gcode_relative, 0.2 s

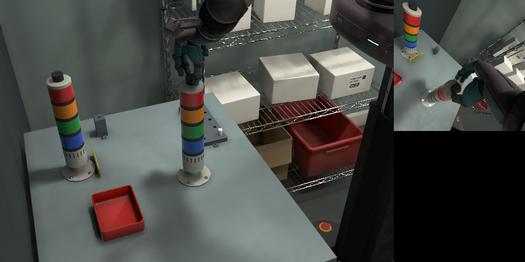R 498 -84 303, 2 -1 -100, 16 -99 1, 35, tips 15 22 124, 24 72 125, 6 71 125, -10 40 66, -21 39 60. Base. Camera 803 772 833, -28 -75 -60, -93 36 -2

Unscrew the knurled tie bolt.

G91 G1 X-0.1 Y-0.2 Z0.1 A0.0 B-0.1 C-22.6 S34.3
